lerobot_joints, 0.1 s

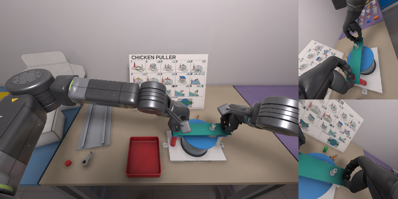R joints 102 70 -100 135 -126 77 -102, 408 -266 147, 5 0 -100, 99 -15 5, 20, tips 14 29 124, 24 64 125, 6 65 125, -9 41 57, -21 41 52. L joints 94 21 -91 115 61 -63 52, 392 -75 147, 4 -3 -100, -65 76 -4, 20, tips 17 -29 124, 24 -65 125, 6 -64 125, -10 -40 59, -21 -40 53. Torso joints 327. Base. Camera 85 5 547, 75 6 -66, 8 -100 0
{"right_j1.pos": 101.5, "right_j2.pos": 70.4, "right_j3.pos": -99.5, "right_j4.pos": 134.8, "right_j5.pos": -126.1, "right_j6.pos": 77.2, "right_j7.pos": -101.7, "right_grip.pos": 21, "right_thumb_x.pos": 13.6, "right_thumb_y.pos": 29.4, "right_thumb_z.pos": 124.2, "right_index_x.pos": 24.2, "right_index_y.pos": 63.9, "right_index_z.pos": 125.2, "right_middle_x.pos": 6.1, "right_middle_y.pos": 65.4, "right_middle_z.pos": 125.5, "right_ring_x.pos": -9.4, "right_ring_y.pos": 40.7, "right_ring_z.pos": 57.1, "right_little_x.pos": -21.4, "right_little_y.pos": 40.7, "right_little_z.pos": 51.9, "left_j1.pos": 93.5, "left_j2.pos": 21.4, "left_j3.pos": -90.7, "left_j4.pos": 115.2, "left_j5.pos": 61.4, "left_j6.pos": -62.6, "left_j7.pos": 52.3, "left_grip.pos": 21, "left_thumb_x.pos": 16.8, "left_thumb_y.pos": -28.8, "left_thumb_z.pos": 123.7, "left_index_x.pos": 23.6, "left_index_y.pos": -64.6, "left_index_z.pos": 125.0, "left_middle_x.pos": 6.3, "left_middle_y.pos": -63.6, "left_middle_z.pos": 124.7, "left_ring_x.pos": -9.5, "left_ring_y.pos": -39.9, "left_ring_z.pos": 58.6, "left_little_x.pos": -21.1, "left_little_y.pos": -39.9, "left_little_z.pos": 52.7, "t1.pos": 327.4, "forward.pos": 0.0, "left.pos": 0.0, "turn_left.pos": 0.0}

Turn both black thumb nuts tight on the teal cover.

{"right_j1.pos": 102.0, "right_j2.pos": 62.2, "right_j3.pos": -99.3, "right_j4.pos": 134.0, "right_j5.pos": -125.9, "right_j6.pos": 93.4, "right_j7.pos": -81.0, "right_grip.pos": 5, "right_thumb_x.pos": 17.6, "right_thumb_y.pos": 48.9, "right_thumb_z.pos": 118.2, "right_index_x.pos": 22.2, "right_index_y.pos": 55.3, "right_index_z.pos": 122.2, "right_middle_x.pos": 6.1, "right_middle_y.pos": 54.9, "right_middle_z.pos": 121.5, "right_ring_x.pos": -10.0, "right_ring_y.pos": 41.2, "right_ring_z.pos": 56.5, "right_little_x.pos": -21.1, "right_little_y.pos": 40.9, "right_little_z.pos": 51.5, "left_j1.pos": 94.7, "left_j2.pos": 23.8, "left_j3.pos": -91.6, "left_j4.pos": 110.5, "left_j5.pos": 77.1, "left_j6.pos": -51.6, "left_j7.pos": 24.3, "left_grip.pos": 6, "left_thumb_x.pos": 17.8, "left_thumb_y.pos": -57.3, "left_thumb_z.pos": 112.6, "left_index_x.pos": 21.6, "left_index_y.pos": -49.6, "left_index_z.pos": 120.0, "left_middle_x.pos": 5.6, "left_middle_y.pos": -50.2, "left_middle_z.pos": 118.7, "left_ring_x.pos": -9.6, "left_ring_y.pos": -40.9, "left_ring_z.pos": 57.2, "left_little_x.pos": -21.0, "left_little_y.pos": -40.8, "left_little_z.pos": 51.7, "t1.pos": 323.9, "forward.pos": -0.2, "left.pos": 0.1, "turn_left.pos": 0.0}
